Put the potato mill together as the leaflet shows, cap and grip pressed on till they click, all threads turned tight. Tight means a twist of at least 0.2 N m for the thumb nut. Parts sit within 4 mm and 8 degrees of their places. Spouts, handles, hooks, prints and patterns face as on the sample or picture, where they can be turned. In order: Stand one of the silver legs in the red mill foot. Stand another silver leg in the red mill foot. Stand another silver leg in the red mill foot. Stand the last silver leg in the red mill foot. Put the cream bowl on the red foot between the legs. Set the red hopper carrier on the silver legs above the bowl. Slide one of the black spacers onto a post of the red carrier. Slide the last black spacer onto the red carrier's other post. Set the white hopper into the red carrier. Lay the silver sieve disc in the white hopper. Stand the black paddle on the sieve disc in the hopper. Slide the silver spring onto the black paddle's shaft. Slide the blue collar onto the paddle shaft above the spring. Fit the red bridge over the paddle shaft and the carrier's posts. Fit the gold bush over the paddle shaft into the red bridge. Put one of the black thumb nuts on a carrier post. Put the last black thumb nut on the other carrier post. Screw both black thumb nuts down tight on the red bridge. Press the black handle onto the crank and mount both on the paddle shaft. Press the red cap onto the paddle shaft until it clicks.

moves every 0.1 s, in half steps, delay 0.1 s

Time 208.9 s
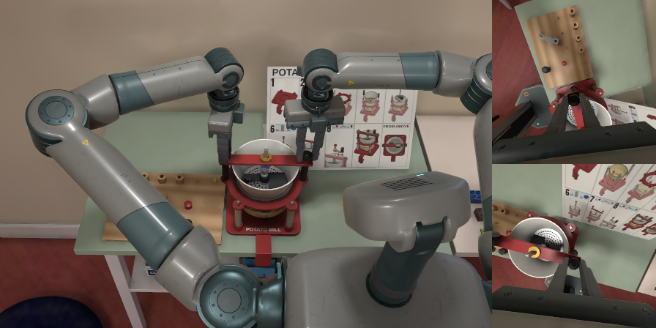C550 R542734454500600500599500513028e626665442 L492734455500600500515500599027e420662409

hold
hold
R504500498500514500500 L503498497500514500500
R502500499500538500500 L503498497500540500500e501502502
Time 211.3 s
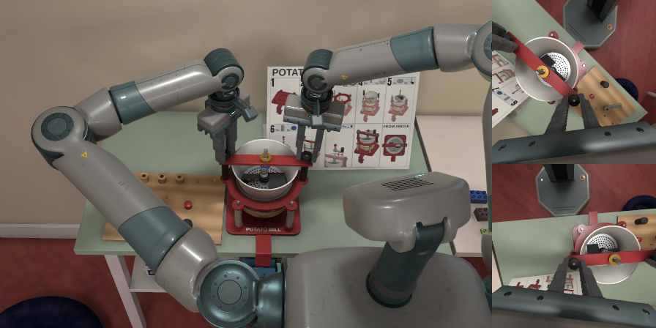C550 R542735454499600500406500533027e615632425 L492735455500600500429500429026e419676413

R504498498499638498500 L502498499501646502500
R504498498499638498500 L502498499501646502500
R504498498499638498500 L501498497500646500500
R504498498502638499500 L501498497500644500500e499512503
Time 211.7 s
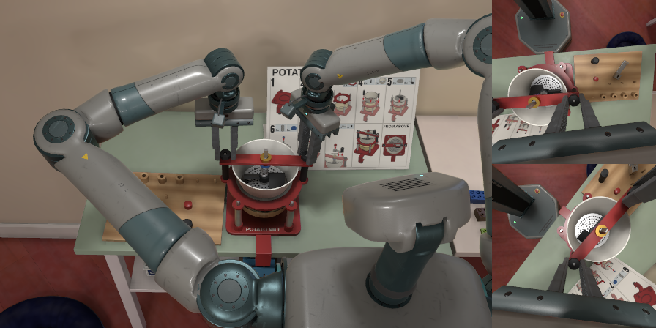C550 R542735454500600500458500591027e607625418 L492735455500600500400500506026e419678414

R502498499502628499500 L501498497500634500500
R502498499502610499500 L503498497500614500500
R502498499500580500500 L503498497500584500500
L504498498500548500500
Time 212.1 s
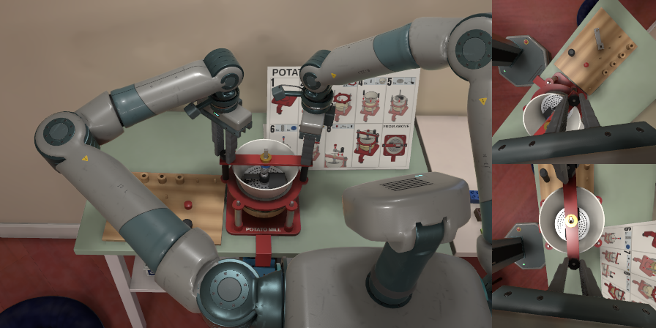C550 R542735454500600500527500596026e598619410 L492735455500600500430500571026e419680414

R502498499500518500500
hold
hold
hold
R501498497500500500510 L504498498500500500510
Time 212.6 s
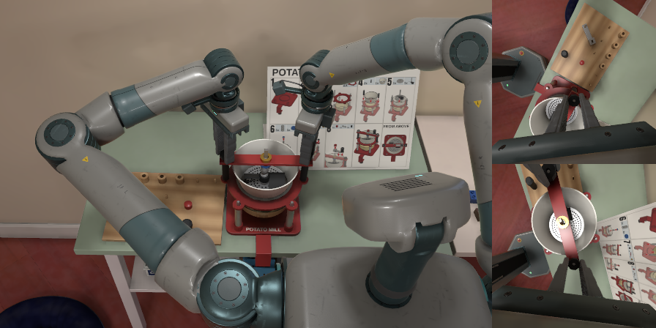C550 R542735454500600500540500592026e595618408 L492735455500600500441500581026e419681415

R501498497500500500508 L504498498500500500508
hold
L501498497
R503498497502496499500 L501498497500496500500
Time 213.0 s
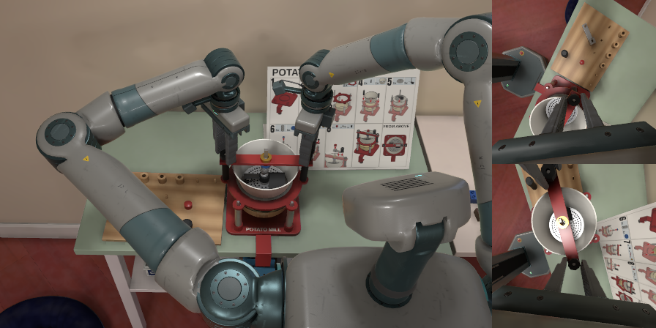C550 R542735454500600500540500592034e595618408 L492735455500600500441500581034e419681415

R503498497502474499500 L501496497500474500500
R503498497500446500500 L501496497500444500500
R504498498500410500500 L501498497500408500500e498492496
R504498498500382500500 L502498499500382500500
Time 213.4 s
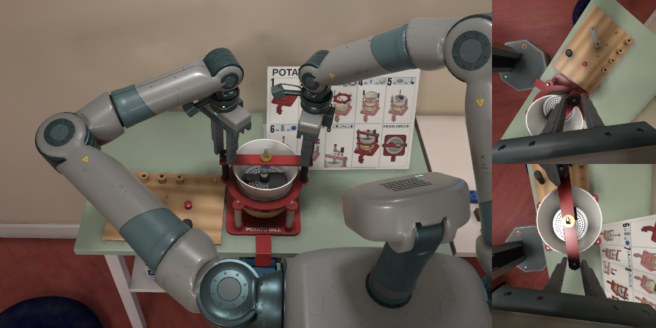C550 R542735454500600500522500598034e596618409 L492735455500600500427500568034e419681415

R502498499500364500500 L502498499500366500500
R502498499500358500500 L501496497501358502500e498484495
R502498499500356500500 L503498497501356502500
R502498499500356500500 L503498497500356500500
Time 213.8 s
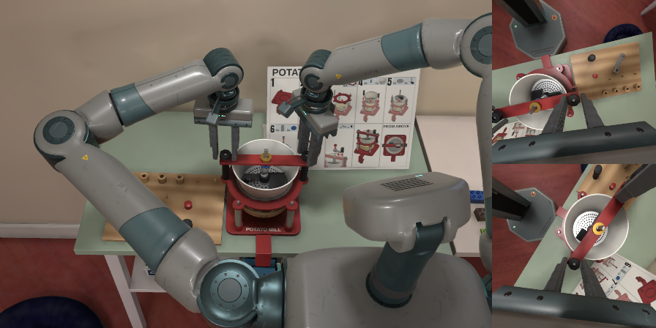C550 R542735454500600500448500585034e606624417 L492735455500600500400500498034e419679414

R502498499500356500500e546552547 L503498497500356500500e501484497
R502498499500358500500 L501498497500356500500
R501498497500358500500 L501498497500354500500
R501500497498356501500 L504496498500354500500e501486497
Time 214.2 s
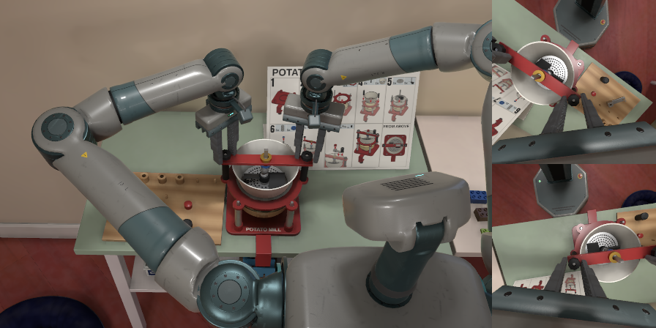C550 R542734454501600500402501519034e614632425 L492735455500600500434500425034e419676413

R503500497498356501500 L502498499500356500500
R504500498499356503500e529556535 L502496499501356502500e504480498
R504498498501356502500 L501498497500356500500
R501498497501356502500 L503498497500356500500
